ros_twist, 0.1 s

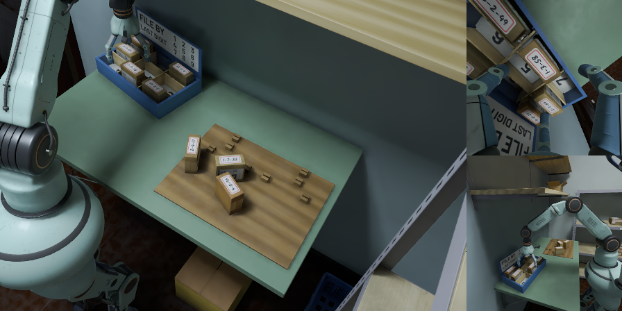R 534 184 145, 1 1 -100, -19 98 0, 122, tips 0 -69 146, 59 34 147, -60 35 147. Base. Camera -302 -671 1047, 57 28 -78, 53 -85 8

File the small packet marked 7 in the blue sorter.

twist: {linear: {x: -0.096, y: -0.214, z: 0.025}, angular: {x: 0.01, y: -0.06, z: -0.46}}
gripper: {position: 0.122}
thumb: {thumb_x: 0.000, thumb_y: 0.000, thumb_z: 0.000}
index: {index_x: 0.000, index_y: 0.000, index_z: 0.000}
middle: {middle_x: 0.000, middle_y: 0.000, middle_z: 0.000}
cmd_vel: {linear: {x: 0.000, y: 0.000}, angular: {z: 0.00}}
